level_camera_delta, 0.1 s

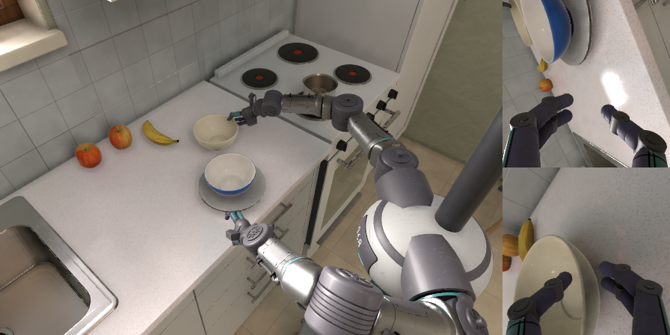R -64 749 932, -73 62 30, 69 62 38, 23, tips 0 -17 96, 8 16 96, -8 17 97. L -52 689 471, -42 60 68, 2 75 -66, 23, tips 0 18 96, 8 -16 96, -8 -16 96. Camera 812, 0 72 69, 100 1 0

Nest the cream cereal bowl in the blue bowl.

R499505499500500500499t500500500i500500500m500500500 L500500500500500500501t500500500i500500500m500501500
